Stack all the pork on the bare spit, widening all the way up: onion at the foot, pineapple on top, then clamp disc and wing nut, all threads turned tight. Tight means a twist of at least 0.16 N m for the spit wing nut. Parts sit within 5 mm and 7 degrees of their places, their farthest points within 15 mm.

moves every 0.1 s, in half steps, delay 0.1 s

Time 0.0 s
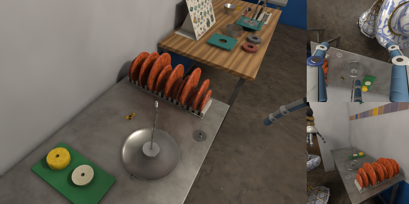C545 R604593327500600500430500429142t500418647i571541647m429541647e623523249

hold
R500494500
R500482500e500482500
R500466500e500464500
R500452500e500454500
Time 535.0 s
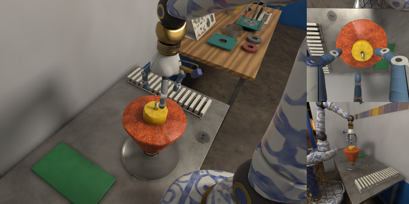C545 R518601366499600500412499453085t500450647i544525647m456526647e552504302

R589526544500528498500t500512500i490494500m510494500
R594552539500534500500t500512500i490494500m510494500
R591568536500536500500t500512500i490494500m510494500
R588580532500534498500t500506500i490494500m511494500
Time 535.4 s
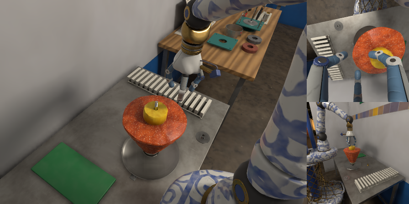C545 R536608375499600500404499472056t500465647i532518647m467519647e555505306

R582588528500532498500t500506500i495498500m505498500
R577594525502530498500i496498500m505498500e517524569
R573600524502528498500t500505499i496498499m503498499e522532576
R567604521502524500500t500508497i490494496m510494496e521540580
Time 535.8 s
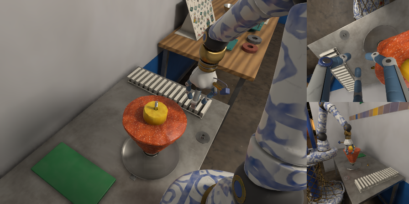C545 R553627380500600499400500495040t500473647i525514647m475515647e557509319

R561608520500522500500t500499500i499499500m501499500
R557610519500522498500t500498501i502501501
R551610518502520498500
R546608517502518500500
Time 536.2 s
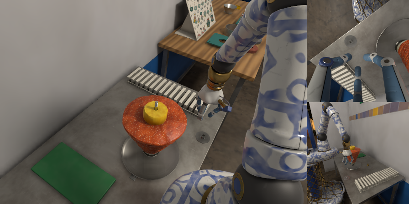C545 R566649385500600499401500511035t500474646i522513646m478513646e562519337

R540604516502518500500
R530588512502514498500
R521566508502510498500
R511540504502506500500
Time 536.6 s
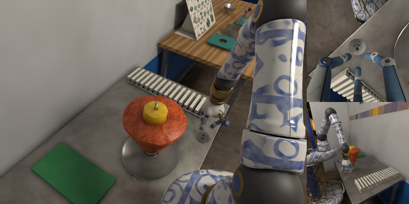C545 R574669387500600499403500523037t500473647i523513647m477513646e567532351

R504520503
hold
hold
hold
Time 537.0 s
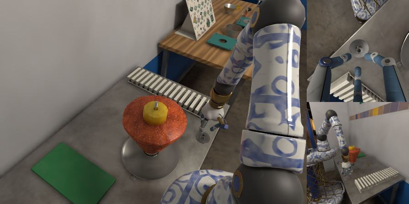C545 R575673388499600500403500524037t500473647i523513647m477513646e569537354

R500500500
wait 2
R501506496
R499516494
R500528490
R498536487
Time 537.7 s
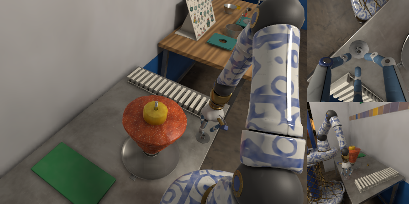C545 R575674387499600500403500524037t500473647i523513647m477513646e569538355

R498538487
R499536494
R500528498
R500518498
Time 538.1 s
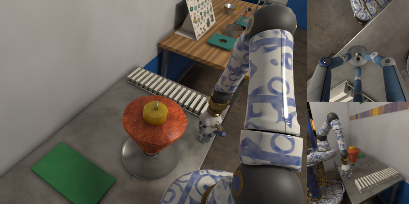C545 R575682385500600500403500524037t500473647i523513647m477513646e570543358

R500508500
R500504500
hold
Rt500503500i498499500m502499500
Rt500505500i496497500m504498500
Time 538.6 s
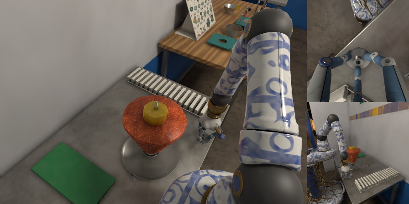C545 R575685385500600500403500524037t500474647i523513647m477513646e570545359

hold
Rt500505500i496497500m504497500
Rt500505500i496498500m504497500
Rt500505500i495498500m504497500
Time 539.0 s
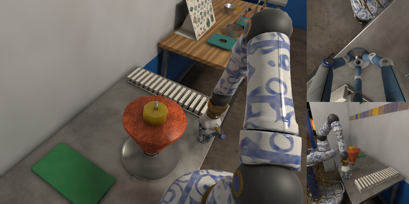C545 R575685385500600500403500524027t500479647i519511647m481511647e570545359

Rt500505500i495498500m504498500
Rt500505500i498499500m504498500
Rt500503499i495497498m505498498
Rt500511494i485491492m514492492
Rt500518489i476486484m523486484
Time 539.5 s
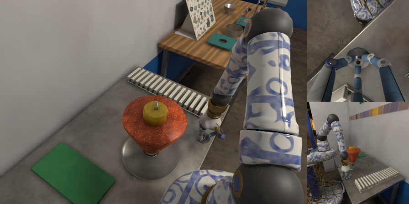C545 R575684385500600500403500524020t500483647i516509647m484509647e570545359

Rt500520488i474485482m525485482
hold
Ri475487483
hold
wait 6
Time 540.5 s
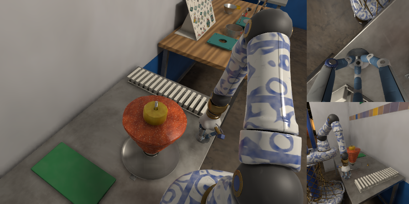C545 R575685385500600500403500524016t500485646i515508646m485508646e570545359

hold
R500494500
R500488500
R500478500
R500466500
